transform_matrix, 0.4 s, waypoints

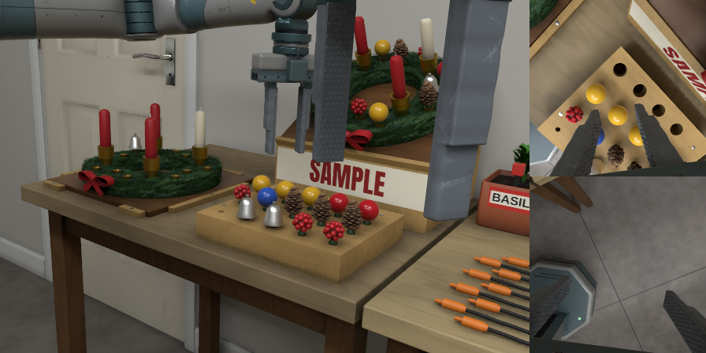R 457 -394 268, 0 0 -100, 0 -100 0, 128. L 662 197 147, -1 1 -100, 100 -6 -1, 47. Base. Camera 244 -697 358, 38 89 -26, 92 -38 4
right matrix: 1.000 0.000 -0.002 0.457 0.000 -1.000 0.001 -0.394 -0.002 -0.001 -1.000 0.268; gripper: 0.128
left matrix: 0.065 0.998 -0.006 0.662 0.998 -0.065 0.006 0.197 0.005 -0.007 -1.000 0.147; gripper: 0.047
base: 0.000 0.000 0.000

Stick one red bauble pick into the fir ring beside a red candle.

right matrix: 1.000 0.000 -0.002 0.456 0.000 -1.000 0.002 -0.394 -0.002 -0.002 -1.000 0.268
left matrix: 0.150 0.989 0.000 0.715 0.989 -0.150 0.001 0.077 0.001 0.000 -1.000 0.113
